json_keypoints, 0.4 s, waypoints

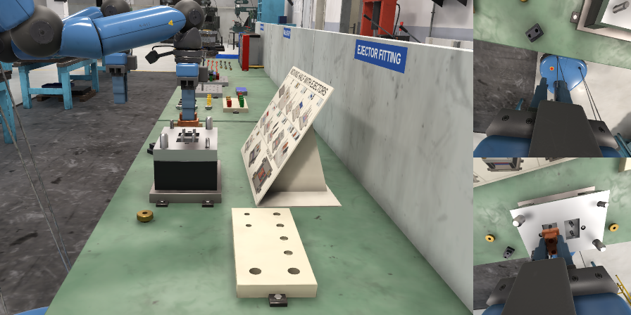R 523 32 173, 0 -1 -100, 0 -100 1, 21. L 329 181 181, 0 0 -100, 0 -100 0, 23. Base. Camera 588 -1007 398, 5 95 -31, 100 -4 2
{"right": {"points": [522.8, 32.9, 293.3, 522.6, 53.0, 173.1, 522.4, 11.5, 173.4]}, "left": {"points": [329.5, 181.2, 301.2, 329.3, 159.7, 181.3, 329.4, 202.5, 181.2]}, "base": [0.0, 0.0, 0.000]}

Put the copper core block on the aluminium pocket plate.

{"right": {"points": [522.7, 33.9, 291.9, 522.7, 43.7, 171.9, 522.6, 23.7, 172.0]}, "left": {"points": [329.2, 180.6, 301.4, 329.0, 159.0, 181.5, 329.1, 201.9, 181.4]}, "base": [-0.1, 0.1, 0.000]}
